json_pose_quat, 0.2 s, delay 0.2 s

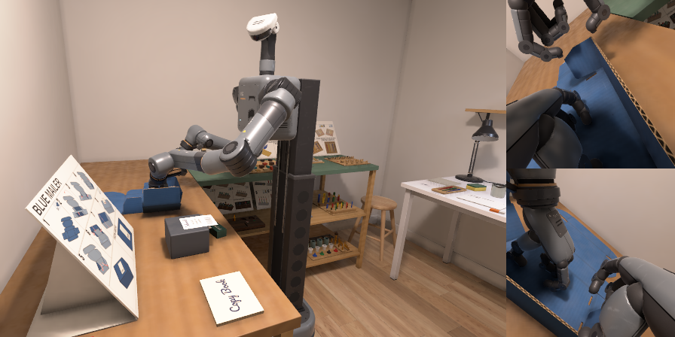R 420 -155 87, 9 -1 -100, 100 3 9, 28, tips 18 15 108, 27 77 109, 6 44 75, -13 40 66. L 477 -53 2, 0 -1 -100, -12 99 -1, 29, tips 17 -15 108, 27 -77 109, 6 -44 75, -13 -40 66. Base. Camera 551 1112 452, -37 -89 -25, -93 37 4
{"right": {"position": [0.420, -0.155, 0.087], "rotation": [0.034, 0.696, 0.717, 0.026], "gripper": 0.028, "thumb": [0.018, 0.015, 0.108], "index": [0.027, 0.077, 0.109], "middle": [0.006, 0.044, 0.075], "ring": [-0.013, 0.040, 0.066]}, "left": {"position": [0.477, -0.053, 0.002], "rotation": [0.001, -0.061, 0.998, -0.003], "gripper": 0.029, "thumb": [0.017, -0.015, 0.108], "index": [0.027, -0.077, 0.109], "middle": [0.006, -0.044, 0.075], "ring": [-0.013, -0.040, 0.066]}, "base": [0.000, 0.000, 0.000]}

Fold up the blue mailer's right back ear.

{"right": {"position": [0.468, -0.176, 0.098], "rotation": [0.025, 0.579, 0.814, 0.034], "thumb": [0.018, 0.016, 0.107], "index": [0.027, 0.076, 0.109]}, "left": {"position": [0.476, -0.052, -0.015], "rotation": [-0.001, -0.062, 0.998, 0.005], "gripper": 0.036, "thumb": [0.016, -0.013, 0.110], "index": [0.028, -0.087, 0.113]}}
